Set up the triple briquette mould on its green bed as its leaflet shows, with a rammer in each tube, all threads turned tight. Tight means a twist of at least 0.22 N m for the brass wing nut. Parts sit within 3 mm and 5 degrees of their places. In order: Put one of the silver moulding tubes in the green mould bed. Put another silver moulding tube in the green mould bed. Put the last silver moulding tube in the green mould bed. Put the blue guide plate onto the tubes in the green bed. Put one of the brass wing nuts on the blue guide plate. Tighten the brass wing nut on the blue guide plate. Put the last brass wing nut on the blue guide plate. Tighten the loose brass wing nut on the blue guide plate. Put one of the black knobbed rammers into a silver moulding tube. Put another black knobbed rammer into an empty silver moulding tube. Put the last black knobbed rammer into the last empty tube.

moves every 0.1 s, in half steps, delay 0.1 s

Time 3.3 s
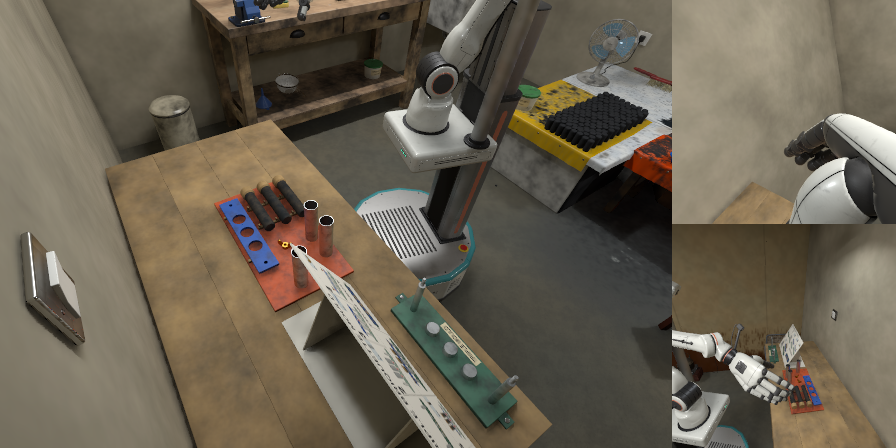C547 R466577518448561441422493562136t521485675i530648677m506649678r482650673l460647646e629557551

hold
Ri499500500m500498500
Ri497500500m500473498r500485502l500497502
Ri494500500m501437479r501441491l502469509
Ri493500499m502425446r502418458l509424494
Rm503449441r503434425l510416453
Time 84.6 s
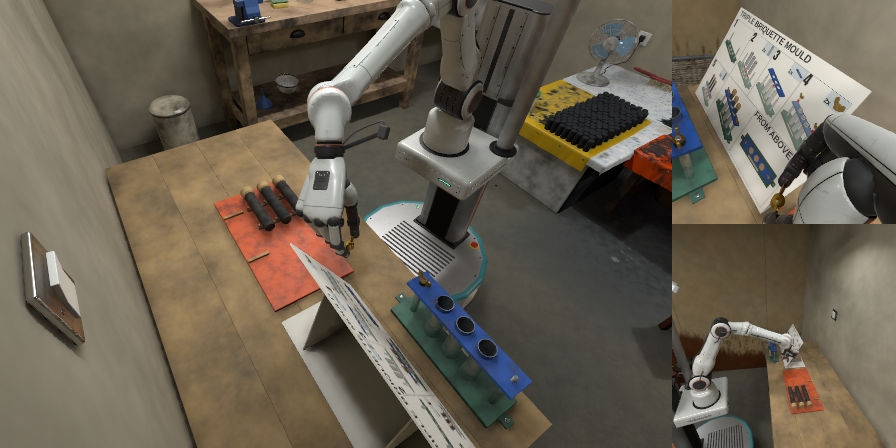C547 R514655381533594493462507408020t522539677i521596678m510564589r485561579l469560572e569558486

R564486417500492496500
R559490412502492496500
R558492410502492496500
R558492410502494496500
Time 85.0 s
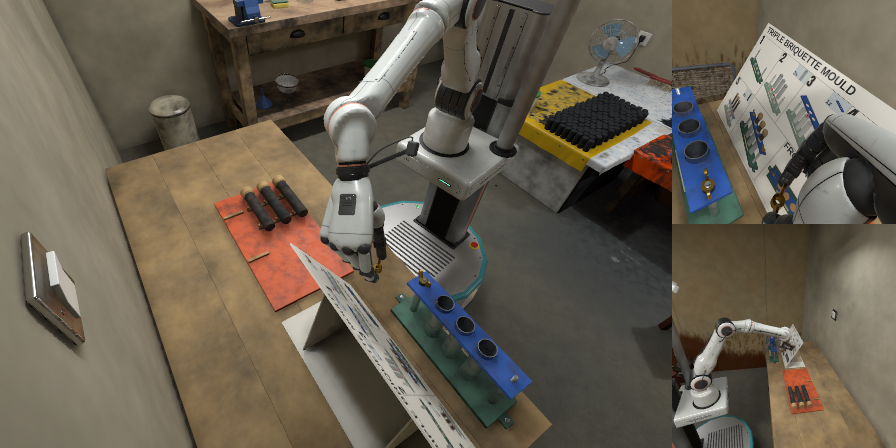C547 R528652362536593497468510406020t522539677i521596678m510564589r485561579l469560572e570561477

R557492413499496497500
R560490417498496499500
R566488422497494501500
R572484424497494501500
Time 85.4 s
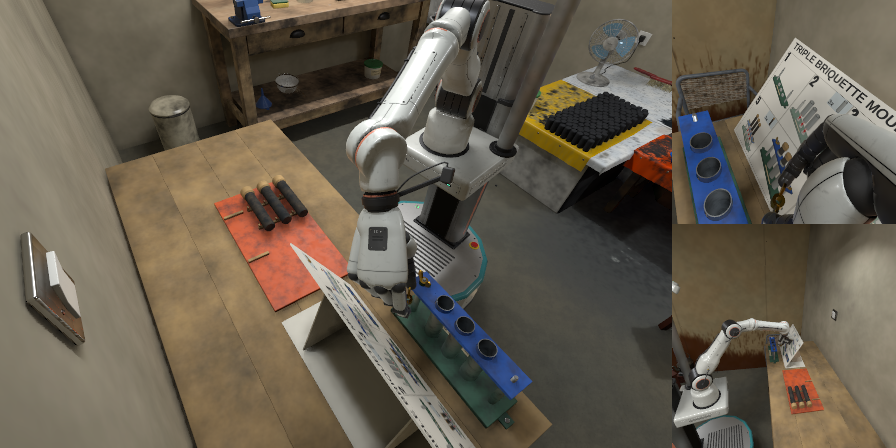C547 R541651342538593501472512405020t521539677i521596678m510564589r485561579l469560572e571568465

R574480429495496502500
R577478433494496504500
R580476436493496506500
R581476437492496508500
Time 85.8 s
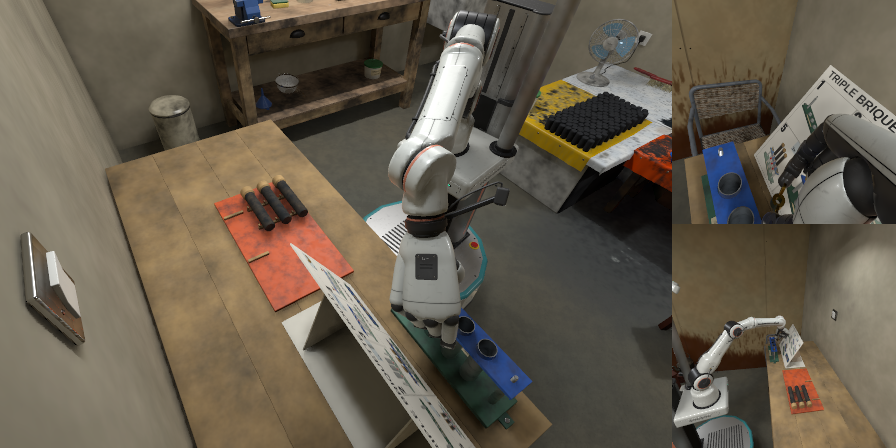C547 R558647326536593501476510403020t521539677i521596678m510564589r485561579l469560572e575574456

R585476439492498509500
R584480442491498511500
R579492449491498511500
R568510458492500509500
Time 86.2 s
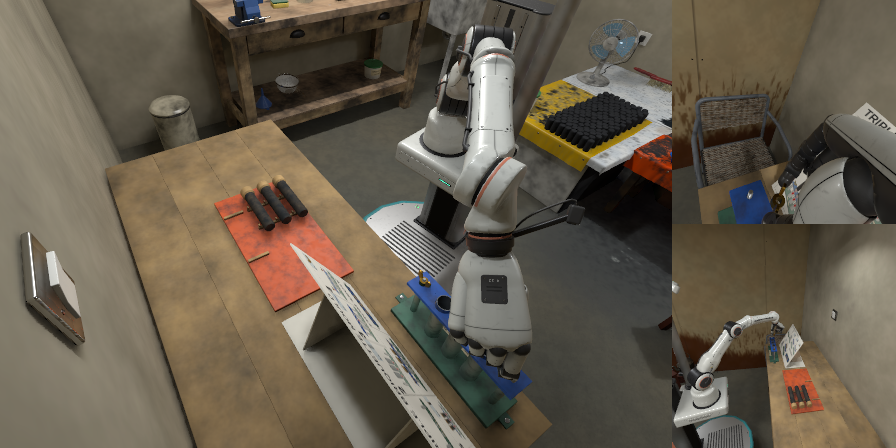C547 R576643313528596497478503402020t522539677i521596678m510564589r485561579l469560572e583578450

R539530475
R514540493
R498528504497500501500
hold
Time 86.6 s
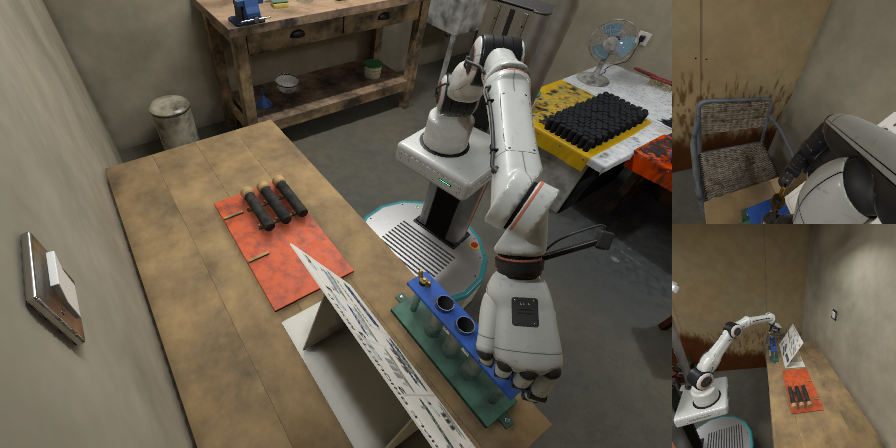C547 R583651307525597495478501402020t521539677i521596678m510564589r485561579l469560572e587581446

hold
hold
hold
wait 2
R498496506
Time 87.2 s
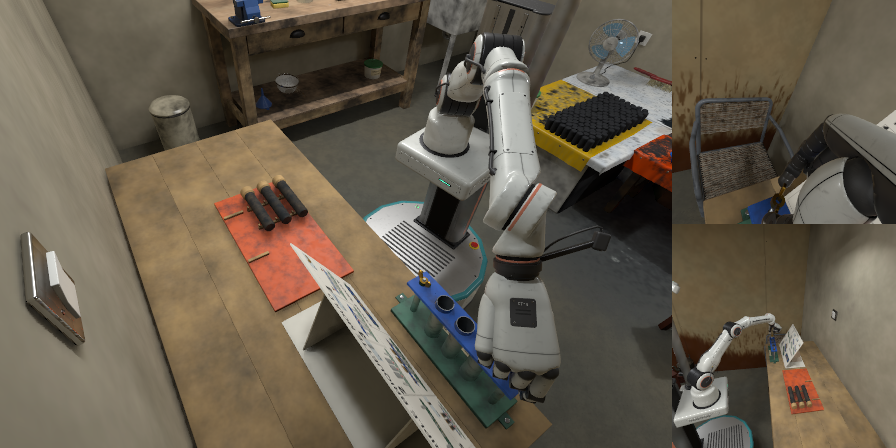C547 R583651308525597494478500402020t521539677i521596678m510564589r485561579l469560572e587580447

hold
hold
hold
R502502505
R503508508
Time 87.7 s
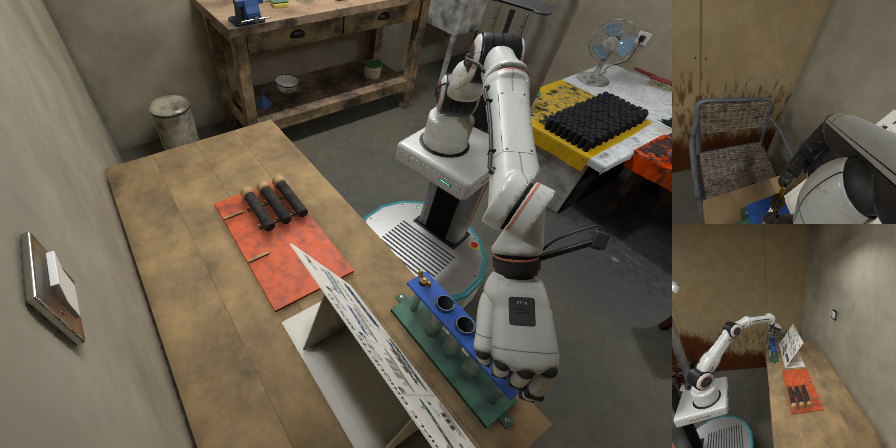C547 R583651308525597494478500402020t521539677i521596678m510564589r485561579l469560572e587580447

R504506506
R503504503
R501504503
R498506504
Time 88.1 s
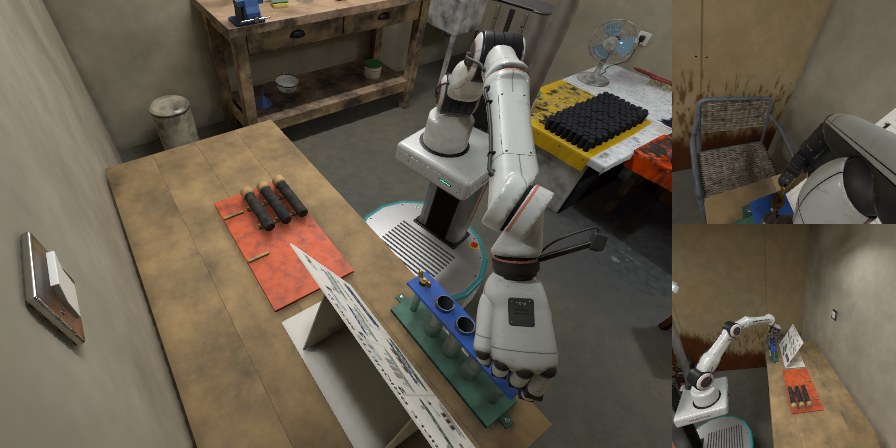C547 R583652308525597494478500402020t521539677i521596678m510564589r485561579l469560572e588580447

hold
hold
R501496503
hold
hold
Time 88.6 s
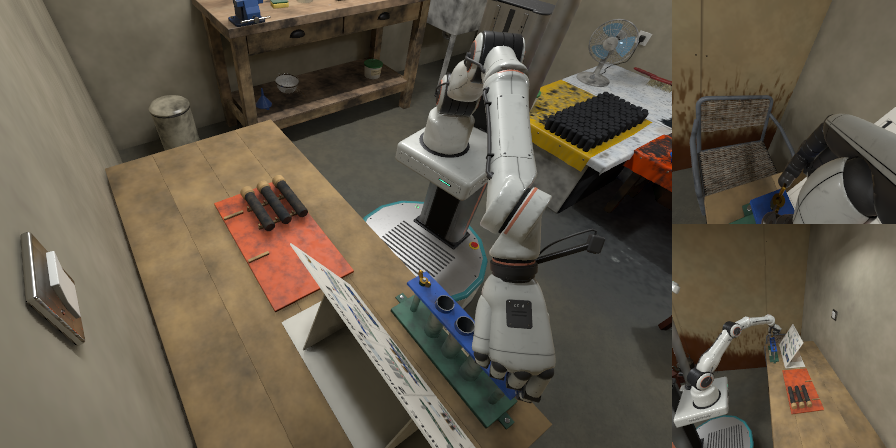C547 R583654308525597494478500402020t521539677i521596678m510564589r485561579l469560572e588580447

hold
R501502503
R501506503
R501508503
R498506504
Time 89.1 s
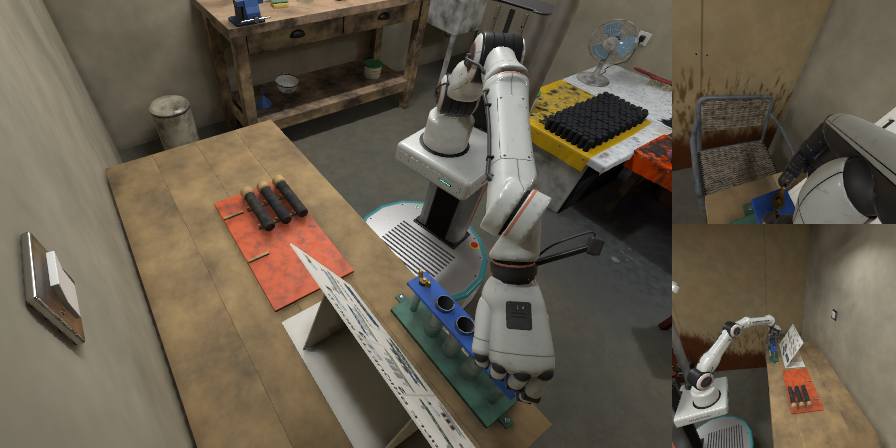C547 R584655308525597494478500402020t521539677i521596678m510564589r485561579l469560572e588580447

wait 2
R501500503t501514497i502487497
Rt501505499i501496499
Rt500499500i500501500
Rt500499500i500501500
Rt500498500i500501500
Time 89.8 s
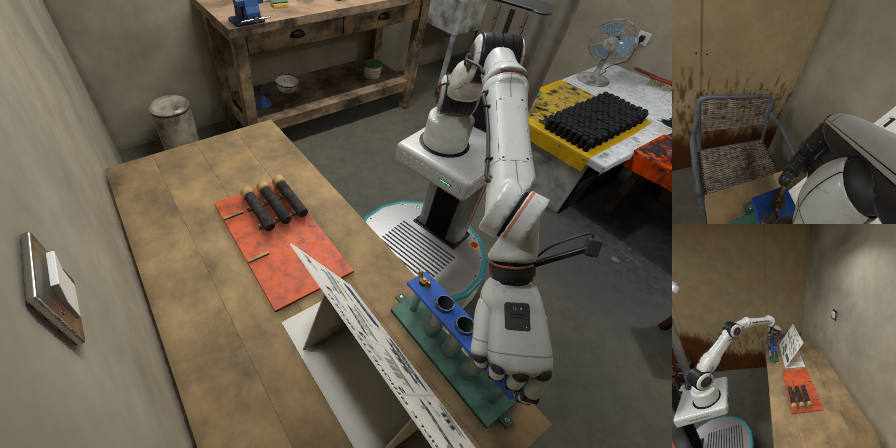C547 R583656308525597494478500402022t521537677i521598678m510564589r485561579l469560572e588580447

Rt500498500i500502500
Rt500493500i500505500m500499503r500499502l500499502
Rt500494500m500499508
Ri500502500m499499508r500497508l501497507
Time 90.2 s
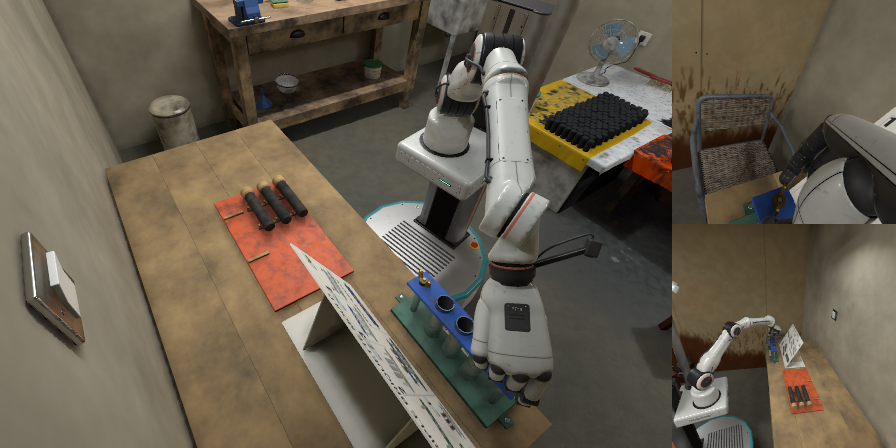C547 R583656308525597494478500402029t521532677i521602678m510563591r486560581l469559573e588580447

Rt500499500m499500509r500498506l501498504
Rm500499508l501498507
Rm500498505r500498505l501499506
Rm500500503l501499505
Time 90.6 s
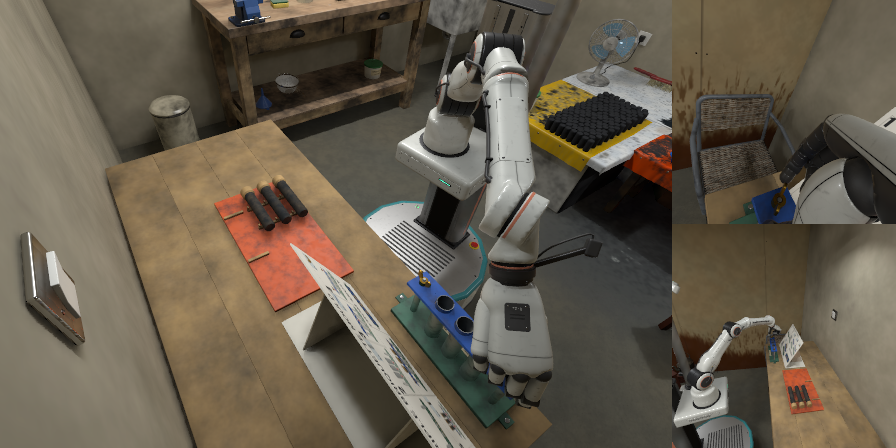C547 R583656308525597494478500402031t521530677i521603678m509562603r486558587l469556581e588580447

Rm500500502r500500503
Rr500501502
R503496503r500501502
R515492506l500500501
R526490511r500500501
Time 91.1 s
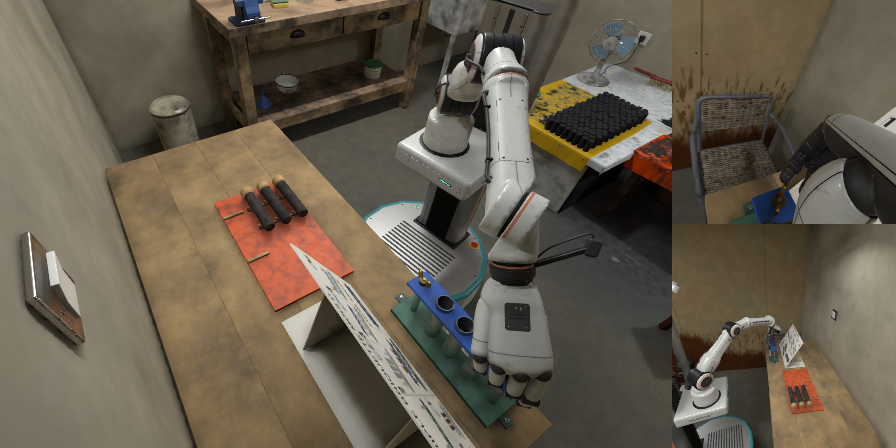C547 R584656308525597494478500402031t521530677i521603678m509561605r486557593l470555584e588580447

R524492519
R512496523
R487496516
R466498509
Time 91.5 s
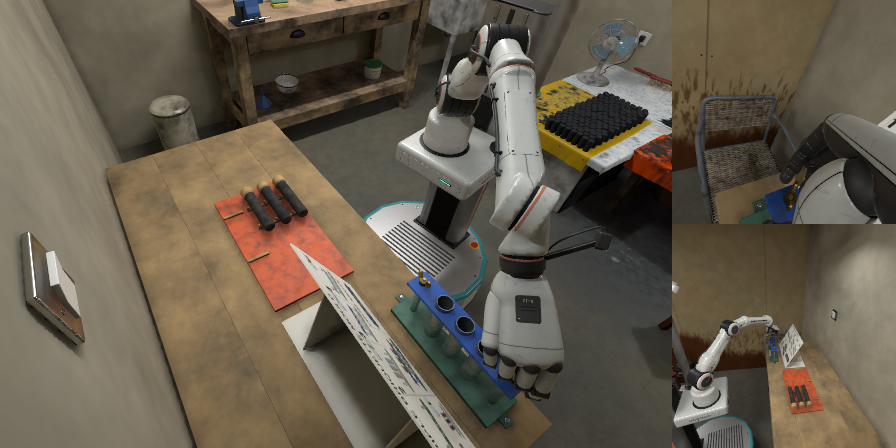C547 R588655311525597494478499402031t521530677i521603678m509561605r486557593l469555585e590576450

R458498517
R466498529
R483496540
R501498544
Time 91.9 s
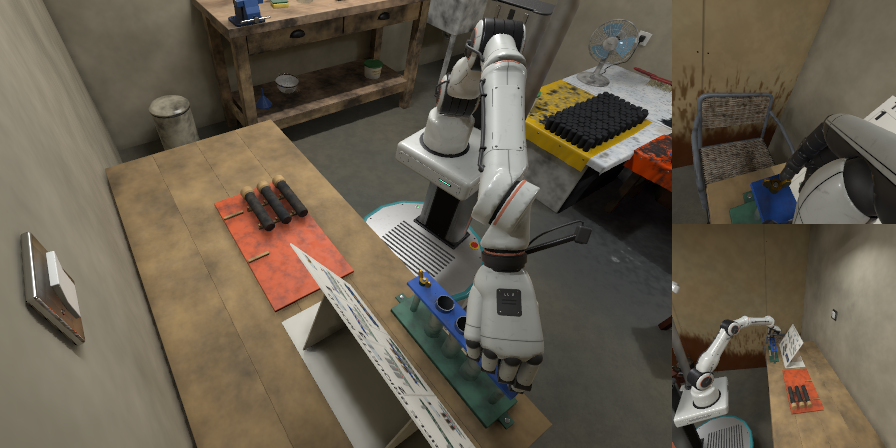C547 R581655315525597494478499402031t521530677i521604678m509561605r486557593l469555585e587574452

R523498538i500496500
R537498525
R542498503i500494500
R542498483i501495500
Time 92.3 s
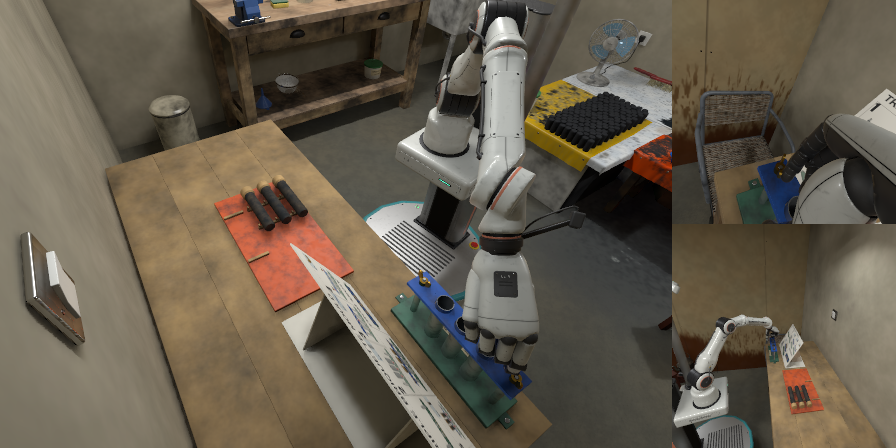C547 R584655322525597493477499403032t521530677i520605678m509561605r486557593l469555585e589568458

R529498469
R512500462
R490500463
R473500471i500505500
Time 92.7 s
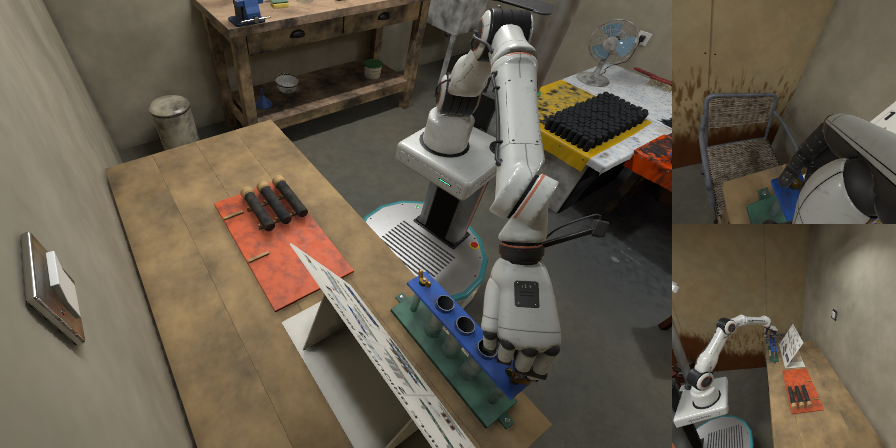C547 R590655316524597494478500403027t521530677i522597678m509561605r486557593l469555585e591572453

R459498489i500506500
R455498509i499506500
R464496528i499504500
R479496539i499502500
